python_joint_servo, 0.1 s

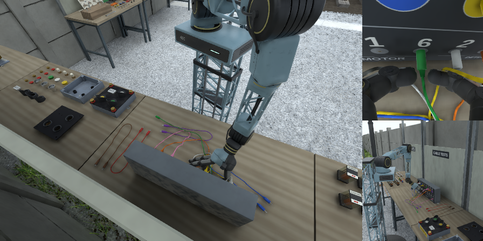R joints -56 72 3 110 56 -46 76, 510 439 51, 67 0 -74, 19 -97 17, 14, tips 0 -20 158, 30 124 157, 0 17 160, -30 125 156. Torso joints 820. Camera 780 546 855, -43 -46 -78, -70 71 -3
arm.servo_j([-0.981, 1.265, 0.050, 1.921, 0.983, -0.797, 1.327])
arm.gripper.move(0.014)
arm.move_thumb(0.000, -0.020, 0.158)
arm.move_index(0.030, 0.124, 0.157)
arm.move_middle(0.000, 0.017, 0.160)
arm.move_ring(-0.030, 0.125, 0.156)
torso.move(0.820)

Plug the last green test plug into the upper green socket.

arm.servo_j([-0.981, 1.261, 0.051, 1.929, 0.981, -0.800, 1.331])
arm.gripper.move(0.013)
